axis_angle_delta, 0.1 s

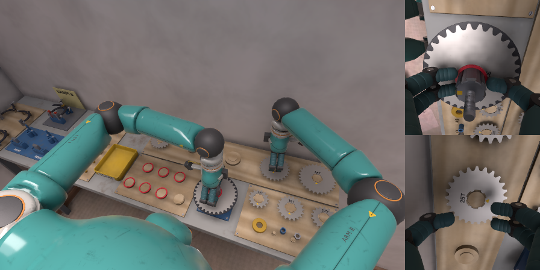R 531 -197 50, 0 1 -100, -98 -18 0, 45, tips 0 -31 129, 12 30 131, -12 31 130. L 339 -48 78, -2 0 -100, 100 -1 -2, 35, tips 0 26 129, 12 -26 130, -12 -26 131. Base. Camera 12 -206 749, 59 31 -74, 36 -93 -10

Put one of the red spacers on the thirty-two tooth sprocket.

right position: 0.0 0.0 0.0; gripper: 4.5; index: 0.0 0.0 0.0; middle: 0.0 0.0 0.0
left position: 0.0 0.0 -0.6; rotation: -0.76 -0.64 -0.09 0.1; gripper: 2.0; thumb: 0.0 -0.4 -0.1; index: 0.0 0.2 -0.1; middle: 0.0 0.2 -0.1
